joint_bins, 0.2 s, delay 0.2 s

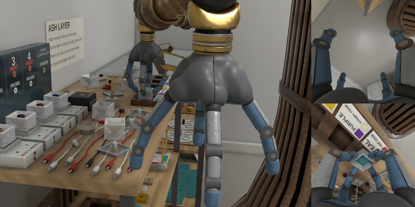R joints 70 44 -114 120 39 -96 -24, 469 -175 55, 0 0 -100, 14 99 0, 51, tips 0 -36 178, 34 0 177, 0 34 177, -34 0 178. L joints -5 51 96 114 -52 -100 -18, 335 654 139, 0 0 -100, 0 -100 0, 195, tips 0 110 179, 110 0 179, 0 -110 179, -110 0 179. Torso joints 481. Camera 408 1224 399, 2 -96 -27, -100 -2 3

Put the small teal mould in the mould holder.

128 128 128 128 128 128 128 74 128 126 128 130 128 128 128 129 128 126 128 128 128 128 128 128 128 128 128 255 128 128 128 128 128 128 128 128 128 128 128 128 128
